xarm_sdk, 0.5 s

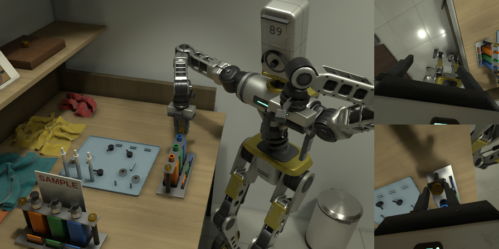R 242 -310 146, -4 1 -100, -48 88 3, 36. L 370 236 443, 0 0 -100, 0 -100 0, 110. Base. Camera 1058 590 977, -57 -61 -55, -74 67 4
right.set_servo_cartesian([242.3, -310.3, 146.0, 178.2, -1.6, -151.3])
right.set_gripper_position(279)
left.set_servo_cartesian([369.8, 235.5, 443.3, 180.0, -0.1, 0.0])
left.set_gripper_position(850)
base.move(0.0, 0.0, 0.0)

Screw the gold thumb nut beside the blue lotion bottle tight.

right.set_servo_cartesian([241.9, -310.0, 146.0, 178.9, -2.2, -179.2])
right.set_gripper_position(110)
left.set_servo_cartesian([369.7, 235.6, 443.0, 180.0, -0.1, 0.0])
